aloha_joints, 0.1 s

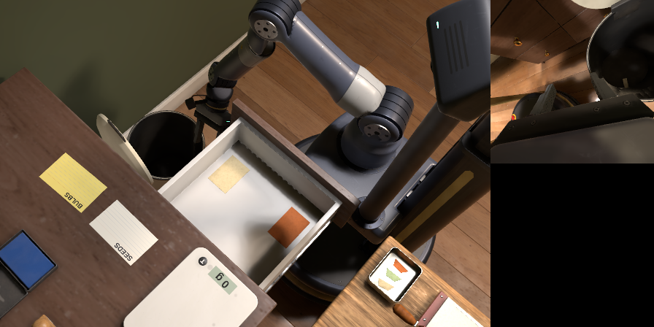R joints -17 66 89 -125 -46 -114, 422 247 459, -25 54 -80, 95 -1 -31, 70. Torso joints 225. Camera -88 784 1897, 24 -36 -90, -73 -68 7
[-0.293, 1.152, 1.550, -2.188, -0.809, -1.983, 0.64, 0.225]

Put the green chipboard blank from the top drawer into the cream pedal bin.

[-0.260, 1.037, 1.703, -2.191, -0.842, -1.961, 0.56, 0.225]
